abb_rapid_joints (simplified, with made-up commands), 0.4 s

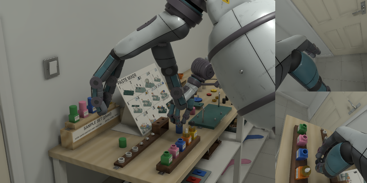R joints 73 98 -49 131 81 -44 5, 553 -405 133, 7 -8 -99, 84 54 2, 10, tips 21 41 153, 33 73 155, 9 71 154. L joints 117 55 -35 99 70 -112 29, 698 398 518, 0 0 -100, -100 0 0, 119, tips 21 14 152, 30 -130 154, 6 -130 154. Torso joints 397. Base. Camera 681 991 733, 4 -95 -31, -100 -3 -3
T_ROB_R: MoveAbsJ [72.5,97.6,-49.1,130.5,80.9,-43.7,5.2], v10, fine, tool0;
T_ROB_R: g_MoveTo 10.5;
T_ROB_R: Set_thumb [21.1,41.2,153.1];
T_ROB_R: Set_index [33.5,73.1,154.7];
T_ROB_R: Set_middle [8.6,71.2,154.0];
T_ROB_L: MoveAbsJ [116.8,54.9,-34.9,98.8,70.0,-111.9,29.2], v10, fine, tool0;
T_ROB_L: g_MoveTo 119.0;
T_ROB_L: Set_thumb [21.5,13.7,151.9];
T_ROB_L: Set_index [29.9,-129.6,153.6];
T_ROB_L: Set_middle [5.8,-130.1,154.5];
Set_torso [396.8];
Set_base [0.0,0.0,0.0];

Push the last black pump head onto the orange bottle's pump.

T_ROB_R: MoveAbsJ [73.9,100.9,-52.9,133.5,79.3,-41.1,8.3], v80, fine, tool0;
T_ROB_R: g_MoveTo 0.0;
T_ROB_R: Set_thumb [23.1,54.3,149.3];
T_ROB_R: Set_index [32.2,64.3,151.8];
T_ROB_R: Set_middle [8.2,65.4,151.4];
T_ROB_L: MoveAbsJ [116.9,54.9,-35.0,98.8,70.0,-112.0,29.2], v10, fine, tool0;
Set_base [0.1,0.0,0.0];
